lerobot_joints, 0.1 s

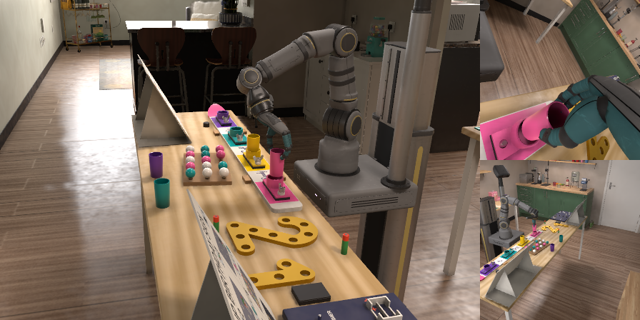R joints -31 3 -20 112 36 81 -119, 332 156 124, 0 0 -100, -48 88 0, 35, tips 13 15 104, 18 63 106, 4 63 105. Torso joints 429. Base. Camera 781 1327 589, -26 -89 -36, -96 27 2
{"j1.pos": -31.2, "j2.pos": 2.7, "j3.pos": -20.1, "j4.pos": 112.0, "j5.pos": 36.4, "j6.pos": 81.0, "j7.pos": -118.6, "grip.pos": 44, "thumb_x.pos": 13.1, "thumb_y.pos": 15.2, "thumb_z.pos": 104.5, "index_x.pos": 18.2, "index_y.pos": 63.1, "index_z.pos": 105.5, "middle_x.pos": 3.7, "middle_y.pos": 63.0, "middle_z.pos": 105.4, "t1.pos": 428.7, "forward.pos": 0.0, "left.pos": 0.0, "turn_left.pos": 0.0}

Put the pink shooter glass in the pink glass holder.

{"j1.pos": -30.8, "j2.pos": 3.7, "j3.pos": -20.3, "j4.pos": 111.6, "j5.pos": 36.8, "j6.pos": 81.3, "j7.pos": -119.3, "grip.pos": 25, "thumb_x.pos": 13.9, "thumb_y.pos": 26.1, "thumb_z.pos": 102.7, "index_x.pos": 17.6, "index_y.pos": 55.4, "index_z.pos": 104.4, "middle_x.pos": 3.6, "middle_y.pos": 59.3, "middle_z.pos": 104.5, "t1.pos": 428.7, "forward.pos": 0.0, "left.pos": 0.0, "turn_left.pos": 0.0}
